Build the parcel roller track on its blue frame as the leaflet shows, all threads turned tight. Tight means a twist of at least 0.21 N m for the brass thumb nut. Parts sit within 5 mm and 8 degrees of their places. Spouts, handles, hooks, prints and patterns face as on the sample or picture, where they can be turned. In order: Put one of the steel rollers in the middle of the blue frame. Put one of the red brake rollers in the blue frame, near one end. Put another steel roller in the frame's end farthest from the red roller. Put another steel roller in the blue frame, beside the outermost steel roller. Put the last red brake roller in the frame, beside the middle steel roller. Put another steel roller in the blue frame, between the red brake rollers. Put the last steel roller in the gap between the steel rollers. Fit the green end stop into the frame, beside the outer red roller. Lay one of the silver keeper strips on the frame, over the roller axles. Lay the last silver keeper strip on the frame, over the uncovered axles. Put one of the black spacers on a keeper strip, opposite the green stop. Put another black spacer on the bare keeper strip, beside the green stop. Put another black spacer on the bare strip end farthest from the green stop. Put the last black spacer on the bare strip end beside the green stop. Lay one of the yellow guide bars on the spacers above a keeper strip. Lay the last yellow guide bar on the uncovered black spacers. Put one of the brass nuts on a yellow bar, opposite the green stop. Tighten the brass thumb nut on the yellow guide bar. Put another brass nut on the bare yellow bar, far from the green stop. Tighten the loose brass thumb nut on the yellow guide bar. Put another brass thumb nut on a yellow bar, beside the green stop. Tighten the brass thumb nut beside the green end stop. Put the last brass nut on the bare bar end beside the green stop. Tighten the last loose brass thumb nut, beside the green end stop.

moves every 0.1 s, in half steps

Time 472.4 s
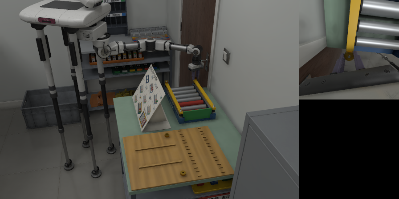C533 R582768737500600501413500450027e498710771

hold
hold
R499500498500498500513
hold
hold
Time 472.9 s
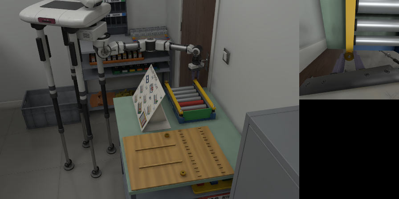C533 R582768737500600501409500458027e498710771

hold
hold
hold
hold
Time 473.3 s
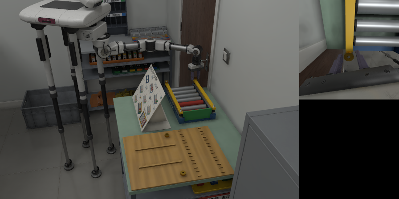C533 R582768737500600501410500457040e498710771

R500500500500470500500e500494500
R500500500500426500500
R500500500500398500500
R500502500500390500500e501500502
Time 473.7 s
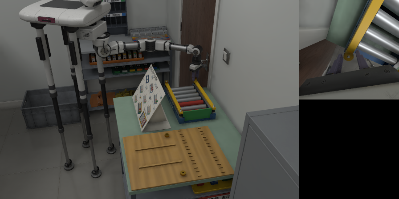C533 R582768736500600500443500418040e498710771

R501500502500390500500
R501498502500390500500
R500496500500390500500
R500502500500390500500e498496501
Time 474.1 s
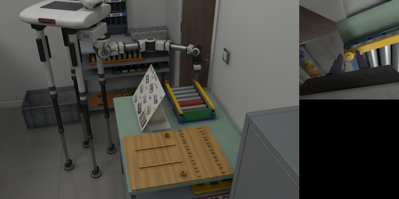C533 R582768737500600501518501402040e498710771

R500502500500390500500
R501500502500390500500
R498500501498390501500
R498500501498390501500e497502504
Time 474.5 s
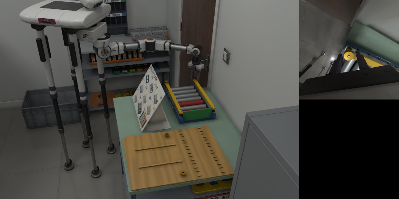C533 R582768737500600500582500443040e498710771

R500500500500390500500
R500500500500390500500
R500502500500390500500e502500499
R501500502500390500500
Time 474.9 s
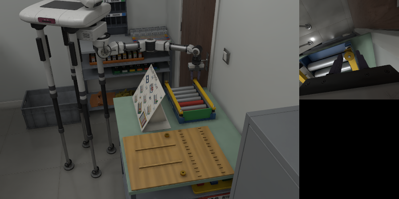C533 R582768737500600501598500518040e498711771

R500498500500420500500
R497500499500464500500
hold
R500500500500500500477
hold
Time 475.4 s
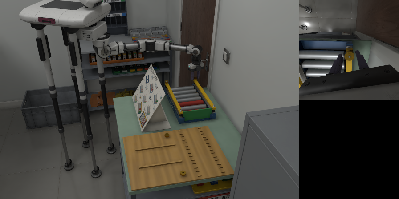C533 R582768737500600501590499543040e497711771

R500500500
hold
hold
hold
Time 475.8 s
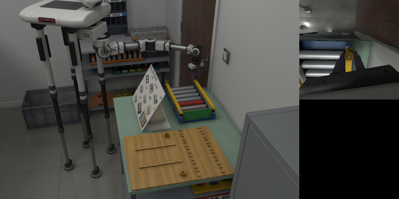C533 R582768737501600501590499543027e497711771

R499500498500502500490
R499500498500532500490
R499500498500574500500
R500500500500600500500e502494499
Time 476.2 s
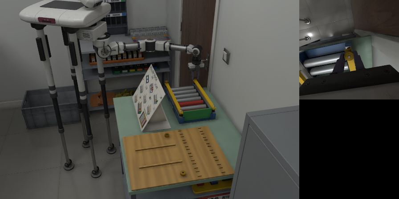C533 R582768737500600500599499511027e497711771

R499500498500610500500
R499500498500612500500
R499500498500610500500e498498501
R499500498500610500500
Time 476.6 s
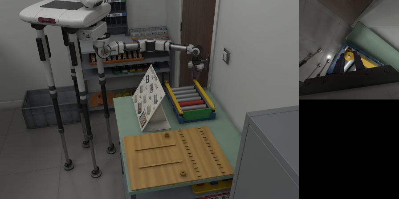C533 R582768737500600500578500437027e498710771

R499500498500610500500
R499500498500610500500e498494501
R499500498500610500500
R499502498500610500500
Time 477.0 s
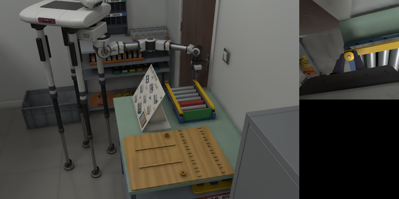C533 R582768737500600500511500401027e498710771

R499502498500612500500
R499502498500612500500e496496502
R499502498499610498500
R499502498499610498500
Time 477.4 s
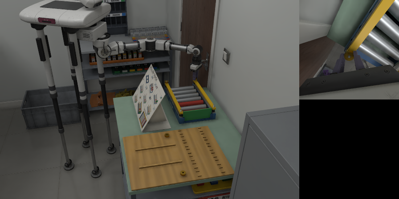C533 R582768737500600501445500416027e498709771

R499502498500610500500
R499502498500580500500e500498500
R499502498500536500500
R499500498500508500500
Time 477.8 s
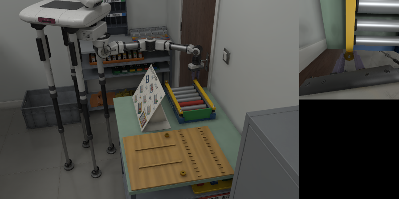C533 R582768737500600501409500458027e498709771

hold
R499500498500500500513
hold
hold
hold
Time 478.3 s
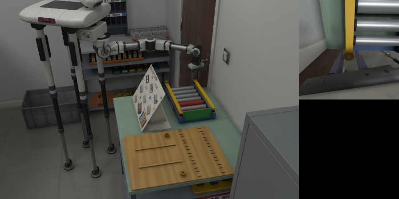C533 R582768737500600501409500458040e498709771

hold
hold
R500500500500498500500
R500500500500468500500
R500500500500426500500
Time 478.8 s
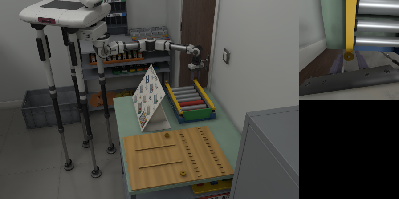C533 R582768737500600501410500456040e498710771

R500502500500398500500e502500499
R501500502500392500500
R501500502500390500500
R500500500500390500500e502502499
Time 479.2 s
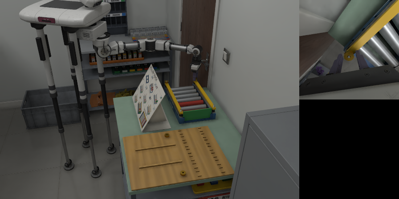C533 R582768737500600500469500405040e498710771

R500500500500390500500
R500500500500390500500e499494503
R498500501500390500500
R500498500500390500500
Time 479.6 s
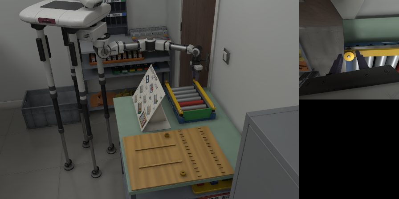C533 R582769737500600501546501411040e498710771

R500498500498390501500
R500502500498390501500e498500501
R500502500500390500500
R501500502500390500500
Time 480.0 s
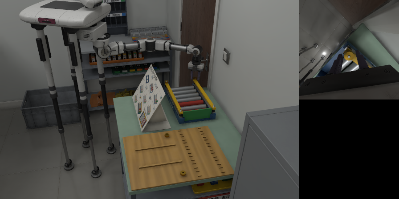C533 R582768737500600500595500469040e498710771

R498500501500390500500
R498500501500390500500e501500502
R500500500500420500500
R500500500500464500500
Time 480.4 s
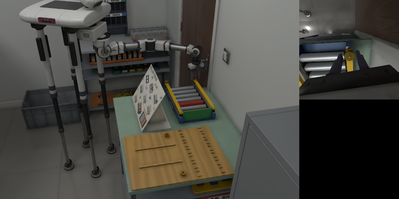C533 R582768737500600501592499539040e497711771

R500500500500492500500
R500500500500500500477
hold
hold
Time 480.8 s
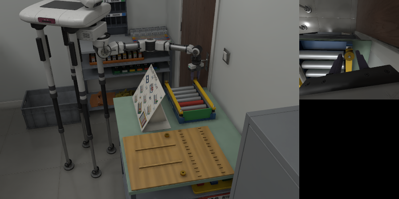C533 R582768737500600501591499542039e497711771

hold
hold
hold
R499500498500502500490
R499500498500528500490
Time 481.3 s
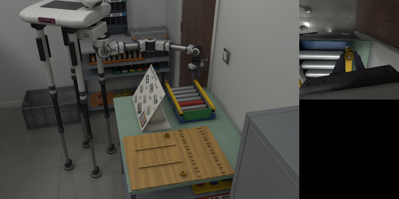C533 R582768737501600501591499542027e497711771

R499500498500566500500
R500500500500592500500e500496500
R499500498500600500500
R499500498500600500500
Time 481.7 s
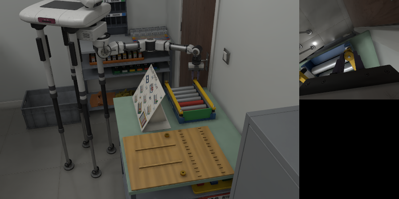C533 R582768737500600500599500487027e498710771

R499500498500600500500
R499500498500600500500e503496496
R499500498500600500500
R499500498500600500500
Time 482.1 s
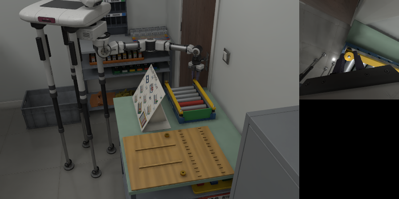C533 R582769737500600500567500426027e498710771

R499500498500600500500e498498501
R499500498500600500500
R499500498500600500500
R499500498500596500500e498494501
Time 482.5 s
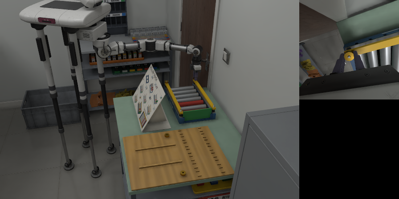C533 R582769737500600500502500400027e498710771

R499500498500588500500
R499500498500578500500
R499500498499568498500
R499500498499556498500
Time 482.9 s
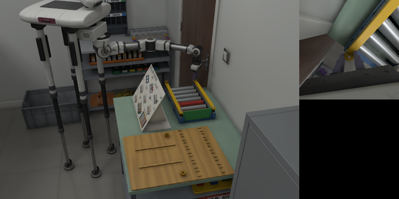C533 R582769737500600501448500415027e498710771

R499500498500548500500
R499500498500542500500
R499500498500538500500
R499500498500536500500e498496501
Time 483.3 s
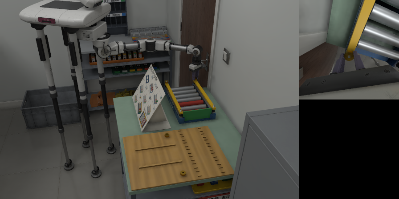C533 R582769737500600501426500432027e498710771

R499500498500534500500
R499500498500524500500
hold
hold
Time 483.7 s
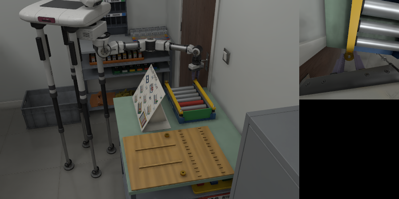C533 R582769737500600501415500448027e498710771

R499500498500502500513
hold
hold
hold
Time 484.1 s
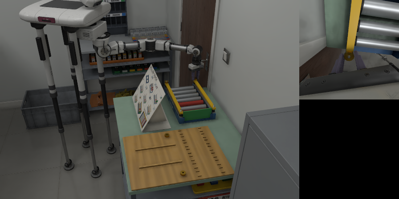C533 R582769737500600501414500449038e498710771

R500500500500498500500
R500500500500468500500
R500500500500426500500
R500500500500400500500
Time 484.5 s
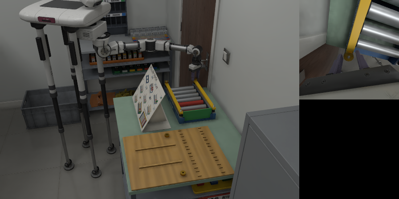C533 R582769736500600500429500430040e498710771

R501500502500392500500e502500499
R500500500500390500500
R500498500500388500500
R498502501500390500500e501500502
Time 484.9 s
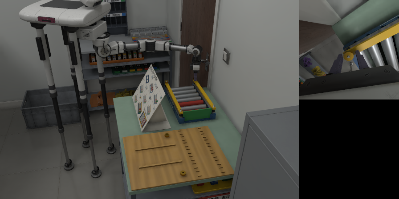C533 R582769737500600501499501400040e498711771

R501500502500392500500
R501498502500422500500
R500500500498462501500
hold
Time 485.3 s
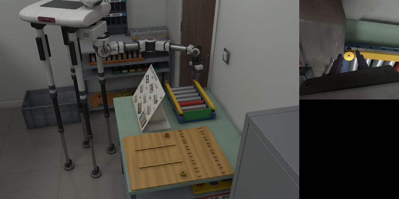C533 R582768737500600500551500414040e498711771

R500500500500500500477
hold
hold
hold
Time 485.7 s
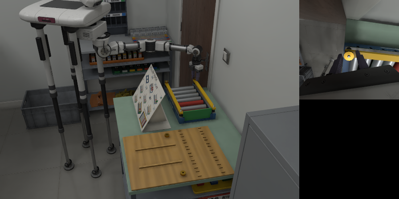C533 R582769737500600500551500414039e498711771

hold
hold
R500500500500500500490
R500500500500510500490
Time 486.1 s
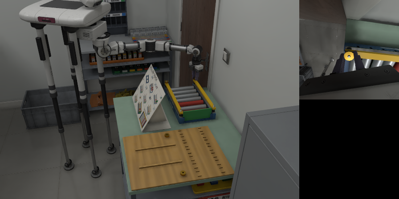C533 R582769737500600501551500414027e498711771

R500500500500522500500
R502500499500532500500
R501500497500536500500
R501500497500538500500
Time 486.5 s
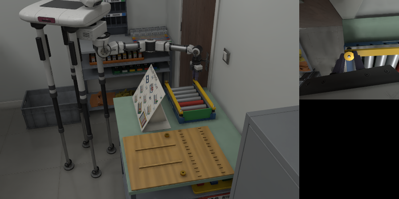C533 R582769737500600501532501405027e498711770

R501500497500538500500e496494502
R501500497500532500500
R500500500500498500500
hold
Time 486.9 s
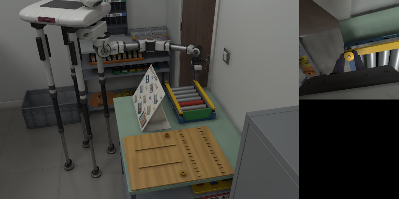C533 R582769737500600501523501403027e498711770

hold
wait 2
R499500498500496500515
hold
hold
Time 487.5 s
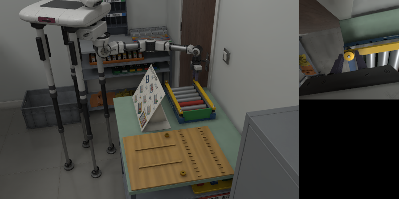C533 R582768737500600501524501403041e498711771

R500500500
hold
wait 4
R501500502
hold
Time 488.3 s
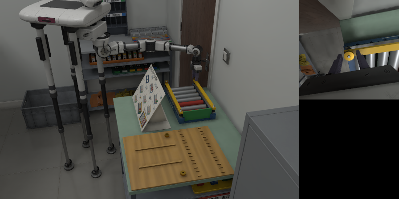C533 R582769737500600501525501403042e498711770

hold
hold
R500490500
R500474500500502500500
R498446501
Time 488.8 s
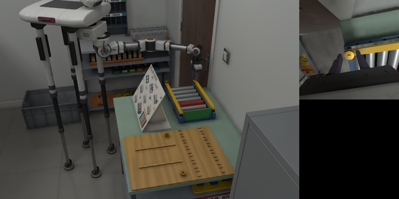C533 R582767737500600501525501403042e498710770

R497422504
R495404507
R492398511
R487396518
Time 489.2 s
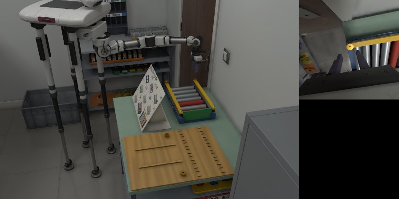C533 R581751738500600501524501403042e497702771

R481398524
R473404533e481452528
R466412542e476454539
R457420555e471458550
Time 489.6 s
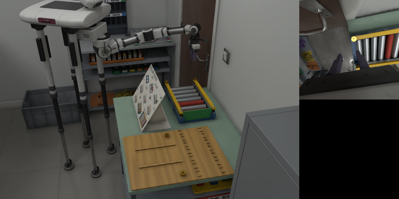C533 R577730744500600501524501403042e494692777

R451430561e459454563
R443448570e452462574
R438460575e443462579
R438474578e438468578
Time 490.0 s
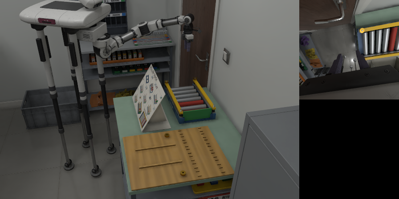C533 R565716759500600501524501403042e484684792

R440482574e438478570
R452492558e452492554
R468496538
R485500518
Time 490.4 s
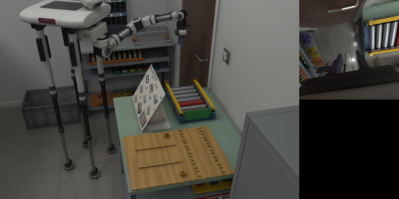C533 R555714771500600501524500403042e474681804

hold
hold
hold
B500498498
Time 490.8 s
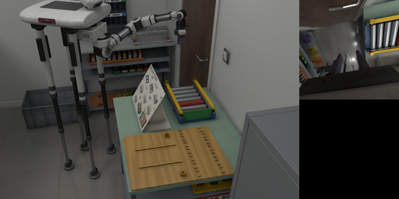C533 R554714772500600501524501403042e473681804

B499493491
R500500500 B497485481
B494477471
B493470463
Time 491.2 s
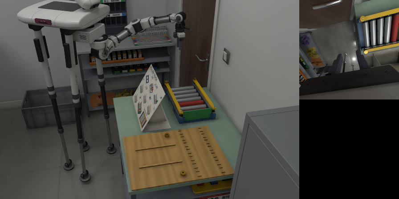C533 R551714754499600500518500402042e472681794

B492465457
B491461453
B490460450
B490460450
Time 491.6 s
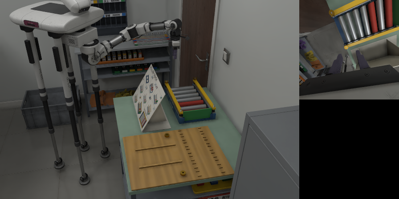C533 R540714719500600501507501400042e466681765

B491462452
B492466457
B493471463
B495477471
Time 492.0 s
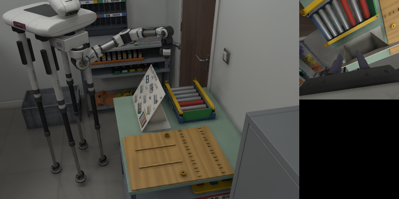C533 R523714680500600501493501400042e457681739

B497484480
B498493491
B501497498
B506496501
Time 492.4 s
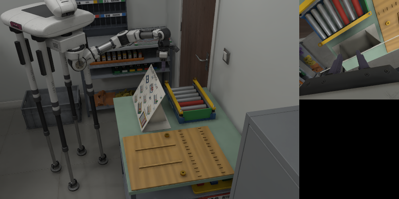C533 R519714674500600501490501400042e454681731

B511491501
B516486502
B522481502
B527477503
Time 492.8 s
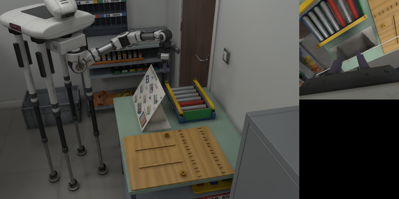C533 R521713665500600500491500400042e455681724

B531474503
B534471503
B538467504
B542464504
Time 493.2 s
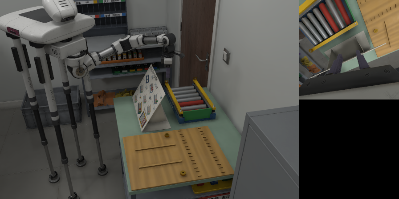C533 R525714651500600501492500400042e459681707

B545462505
B548460505
B550458505
B552456505
